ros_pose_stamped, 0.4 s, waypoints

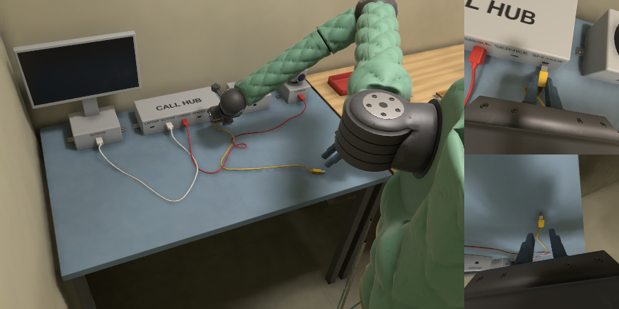R 468 262 64, -17 56 -81, -96 -29 0, 30. L 610 668 39, 49 33 -81, 57 -82 0, 15. Base. Camera -611 412 1042, 72 11 -69, 20 -98 5
right_pose: {position: {x: 0.4685, y: 0.2624, z: 0.0638}, orientation: {x: -0.765, y: 0.566, z: 0.246, w: 0.182}}
right_gripper: {position: 0.0299}
left_pose: {position: {x: 0.6098, y: 0.6677, z: 0.0392}, orientation: {x: -0.907, y: -0.283, z: -0.297, w: 0.091}}
left_gripper: {position: 0.0149}
base: {forward: 0.0000, left: 0.0000, turn_left: 0.000}

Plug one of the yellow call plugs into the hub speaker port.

right_pose: {position: {x: 0.4682, y: 0.2625, z: 0.0640}, orientation: {x: -0.765, y: 0.566, z: 0.246, w: 0.182}}
left_pose: {position: {x: 0.6190, y: 0.6741, z: 0.0397}, orientation: {x: -0.907, y: -0.283, z: -0.297, w: 0.092}}
left_gripper: {position: 0.0000}
base: {forward: 0.0000, left: -0.0001, turn_left: 0.000}
